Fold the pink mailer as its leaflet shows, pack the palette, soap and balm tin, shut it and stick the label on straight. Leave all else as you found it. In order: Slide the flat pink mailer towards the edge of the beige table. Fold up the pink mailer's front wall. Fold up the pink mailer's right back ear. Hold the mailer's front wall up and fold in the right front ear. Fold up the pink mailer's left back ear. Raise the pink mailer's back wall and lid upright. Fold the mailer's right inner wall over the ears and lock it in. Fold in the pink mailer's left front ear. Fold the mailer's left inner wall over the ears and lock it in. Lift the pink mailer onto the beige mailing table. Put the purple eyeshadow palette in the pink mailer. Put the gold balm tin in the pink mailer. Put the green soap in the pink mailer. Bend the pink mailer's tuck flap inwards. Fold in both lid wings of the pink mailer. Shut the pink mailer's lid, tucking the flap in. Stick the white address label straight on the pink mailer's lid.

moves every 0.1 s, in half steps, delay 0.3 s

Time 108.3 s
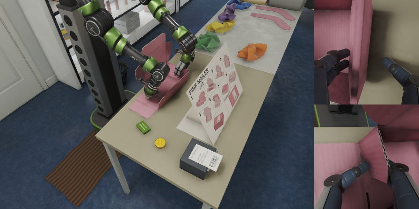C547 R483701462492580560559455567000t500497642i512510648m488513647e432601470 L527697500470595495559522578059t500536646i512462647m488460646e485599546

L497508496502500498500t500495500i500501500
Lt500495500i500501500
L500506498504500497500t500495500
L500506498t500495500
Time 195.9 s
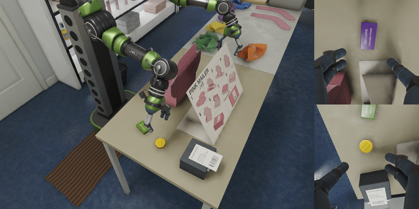C547 R493668381504600497564500577067t500457646i512542647m488542647e437595452 L592668505497600496578500437076t500547646i512455646m488455647e504595556

R498552500e503550495 L498552500e506550497
R498550500e503550495 L498550500e504550497
R498548502e504550497 L498548500e504550497
R498540502e502550498 L498540502e504550497
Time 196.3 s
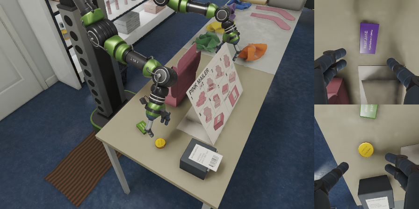C547 R493677381504600497564500577067t500457646i512542647m488542647e437604452 L592676505497600496578500437076t500547646i512455646m488455647e504604556

R498528502e502542498 L498528502e502540498
hold
hold
hold
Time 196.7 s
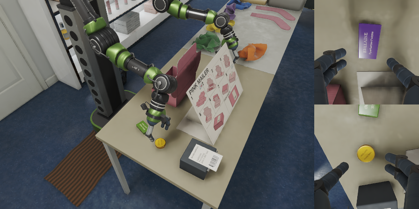C547 R493685381504600497564500577067t500457646i512542647m488542647e437613452 L592685505497600496578500437076t500547646i512455646m488455647e503613556

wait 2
L498500500
hold
L498502502
L498502502
hold
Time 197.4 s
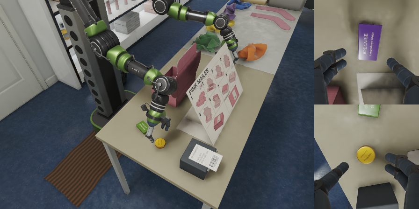C547 R493686381504600497564500577067t500457646i512542647m488542647e437616452 L592686505497600496578500437076t500547646i512455646m488455647e503617556

hold
hold
L505522505500498500500
L513544508500496500500
L514566510
